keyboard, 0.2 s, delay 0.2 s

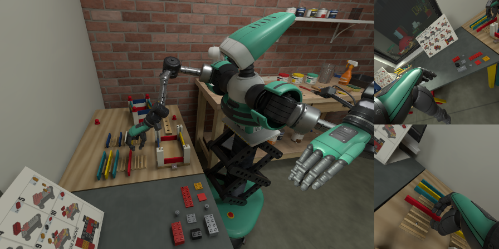R -224 539 664, -10 100 -1, -97 -10 -22, 15, tips 15 32 124, 24 62 125, 6 62 125, -10 40 66, -21 40 59. L 323 317 314, 1 100 -1, 92 0 39, 96, tips 15 12 123, 21 -106 124, 4 -106 125, -13 -107 122, -28 -104 102. Base. Camera 1385, 2 52 86, 100 -3 0

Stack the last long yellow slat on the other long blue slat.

R> a42 f9 s15 j1 x1
